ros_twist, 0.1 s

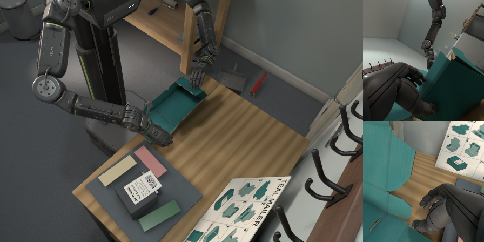R 547 -195 877, -11 49 -86, 99 6 -10, 31, tips 12 18 105, 17 61 105, 4 61 105, -10 61 102, -23 63 92. L 481 87 890, 39 -63 -67, -2 73 -69, 51, tips 12 -8 105, 18 -71 105, 3 -71 105, -11 -71 103, -23 -74 92. Base. Camera 928 -659 1868, -31 47 -83, 77 64 7

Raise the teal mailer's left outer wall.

right_twist: {linear: {x: 0.004, y: 0.053, z: -0.018}, angular: {x: 0.00, y: 0.00, z: 0.00}}
right_gripper: {position: 0.031}
right_thumb: {thumb_x: 0.000, thumb_y: 0.000, thumb_z: 0.000}
right_index: {index_x: 0.000, index_y: 0.000, index_z: 0.000}
right_middle: {middle_x: 0.000, middle_y: 0.000, middle_z: 0.000}
right_ring: {ring_x: 0.000, ring_y: 0.000, ring_z: 0.000}
right_little: {little_x: 0.000, little_y: 0.000, little_z: 0.000}
left_twist: {linear: {x: 0.000, y: 0.000, z: 0.000}, angular: {x: 0.00, y: 0.00, z: 0.00}}
left_gripper: {position: 0.049}
left_thumb: {thumb_x: 0.000, thumb_y: 0.000, thumb_z: 0.000}
left_index: {index_x: 0.000, index_y: 0.000, index_z: 0.000}
left_middle: {middle_x: 0.000, middle_y: 0.000, middle_z: 0.000}
left_ring: {ring_x: 0.000, ring_y: 0.000, ring_z: 0.000}
left_little: {little_x: 0.000, little_y: 0.000, little_z: 0.000}
cmd_vel: {linear: {x: 0.000, y: 0.000}, angular: {z: 0.00}}
